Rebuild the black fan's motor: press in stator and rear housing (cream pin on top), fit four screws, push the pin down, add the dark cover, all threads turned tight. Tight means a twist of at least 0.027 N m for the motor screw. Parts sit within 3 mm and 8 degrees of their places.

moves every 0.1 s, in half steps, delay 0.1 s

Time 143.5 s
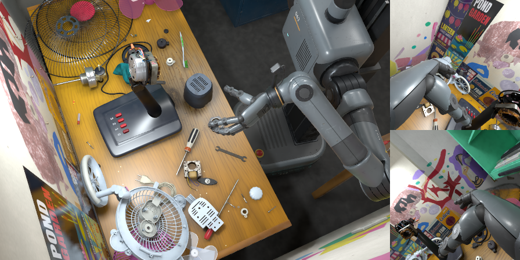C568 R514773502468501405406491531096t517487622i529606624m506607625r482607621e639782554 L531747364417544534533489594096t517513622i529394624m506393625r482393621e639751314

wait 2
Rr501490501
Rr504458495
Rr505437468
Rr503450449
Rr501479455
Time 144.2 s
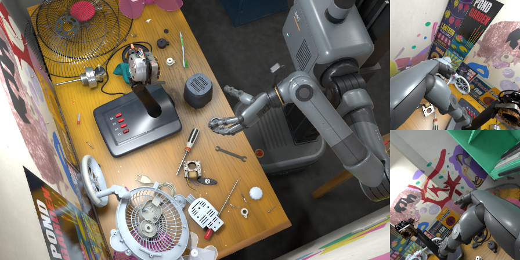C568 R514773502468501405406491531096t517487622i529606624m506607625r487549602e639782554 L531747364417544534533489594096t517513622i529394624m506393625r482393621e639751314

hold
Rr500500493
Rr500500498
Rr500500499 Lt507496501i500497499m500499500
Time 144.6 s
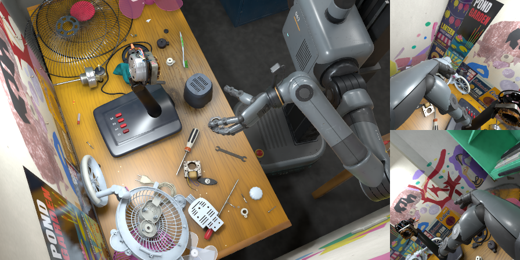C568 R514773502468501405406491531096t517487622i529606624m506607625r487540568e639782554 L531747364417544534533489594096t517513622i529394624m506393625r482393621e639751314

Lt537474501i501488494m500491498r500496499
Lt558444488i503473483m500475493r499487495
Lt549420467i504469477m500467487r497473485
Lt509414454i503477481m500471484r497471480
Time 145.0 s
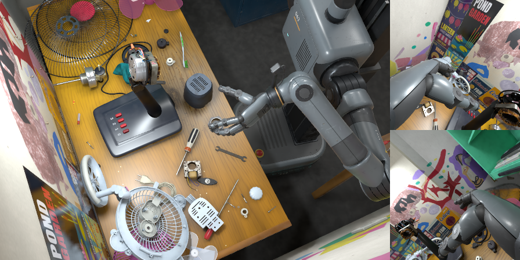C568 R514773502468501405406491531096t517487622i529606624m506607625r487540567e639782554 L531747364417544534533489594082t568474618i531377615m506374621r481383618e639751314

Lt482438464
Lt483472484m500489490r499491492
Lt494494497i500499498m500494495
Lt498499500i498515507m500508506r500504504
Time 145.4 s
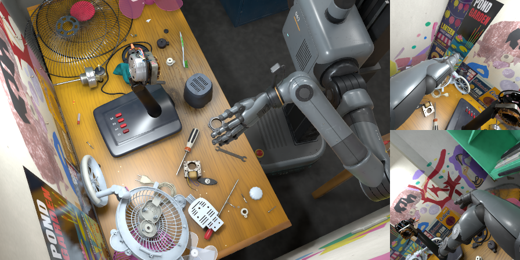C568 R514773502468501405406491531096t517487622i529606624m506607625r487540567e639782554 L531747364417544534533489594029t565401576i533363603m506349604r478358599e639751314

Lt500501502i496538509m500536516r502523513
Lt501503503i495549500m500556510r504546512
Lt502504503i497536492m500549497r505549503
Lm500528492r503534494
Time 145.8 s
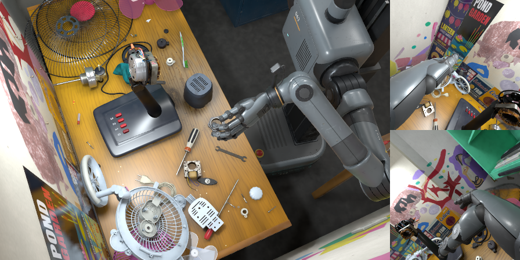C568 R514773502468501405406491531096t517487622i529606624m506607625r487540567e639782554 L531747364417544534533489594000t566403578i528409610m506397618r482395614e639751314

Lr501516495
Li500502499m500504498r501507497
Lr500504498
R495498490506500506500t500505501i500496501m500495500 L487494499502506504500m500501500r500502498
